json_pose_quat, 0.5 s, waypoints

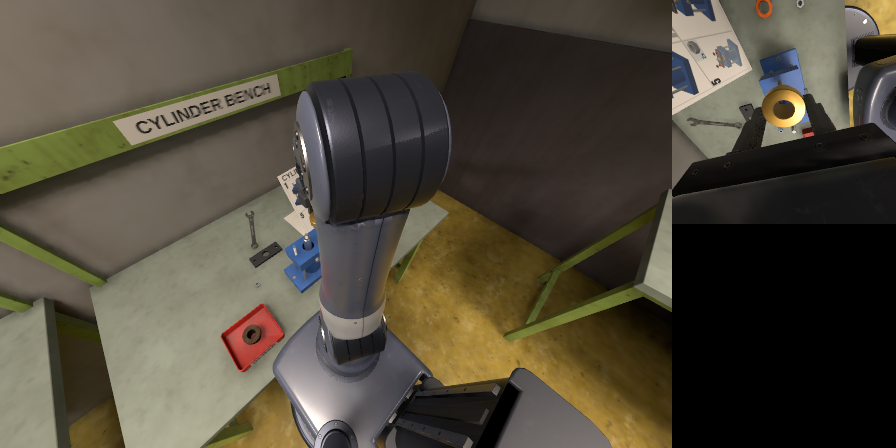R 345 -149 279, 0 -1 -100, -100 2 0, 52. Base. Camera -4 102 780, 46 -42 -78, -68 -73 0
{"arm": {"position": [0.345, -0.149, 0.279], "rotation": [0.003, 0.701, -0.713, 0.001], "gripper": 0.052}, "base": [0.000, 0.000, 0.000]}

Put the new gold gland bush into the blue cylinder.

{"arm": {"position": [0.351, -0.103, 0.275], "rotation": [0.000, 0.701, -0.713, -0.001], "gripper": 0.042}}
